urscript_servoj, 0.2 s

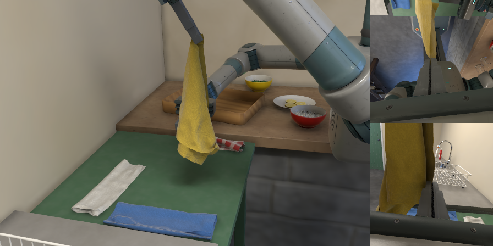R joints 81 39 -97 112 11 13 -114, 562 79 243, 7 99 -7, 100 -7 0, 2. L joints 141 14 -128 71 -14 110 54, 498 92 507, -49 -8 -87, 16 -99 0, 2. Torso joints 748. Base. Camera 241 1066 694, 27 -88 -39, -96 -28 -4
servoj([1.4111, 0.6894, -1.6914, 1.9586, 0.1880, 0.2193, -1.9879]) # right
rq_move(251) # right
servoj([2.4659, 0.2398, -2.2268, 1.2403, -0.2439, 1.9151, 0.9490]) # left
rq_move(251) # left
set_torso([0.748])
set_base([0.000, 0.000, 0.0000])

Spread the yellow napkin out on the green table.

servoj([1.5055, 0.7200, -1.7729, 1.9872, 0.1779, 0.2269, -1.9417]) # right
rq_move(255) # right
servoj([2.4418, 0.2239, -2.1732, 1.2176, -0.3062, 1.9759, 0.8346]) # left
rq_move(255) # left
set_base([0.000, 0.000, -0.0001])
